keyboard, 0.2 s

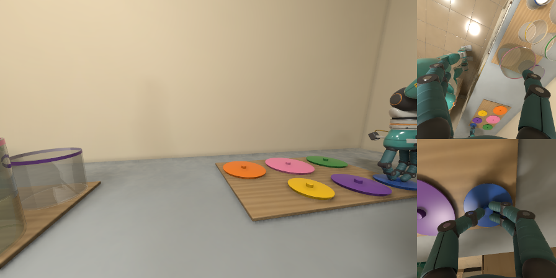R 584 190 407, 2 100 -2, 100 -2 8, 6, tips 0 -11 143, 12 12 145, -12 12 145. L -380 -186 -18, 0 100 0, -51 0 86, 126, tips 0 75 145, 12 -74 147, -12 -74 147. Base. Head -35 10. Camera 1085, 0 18 98, 100 0 0

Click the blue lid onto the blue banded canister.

R> r15 x6 thumb 0 2 -1 index 0 -2 -1 middle 0 -2 0
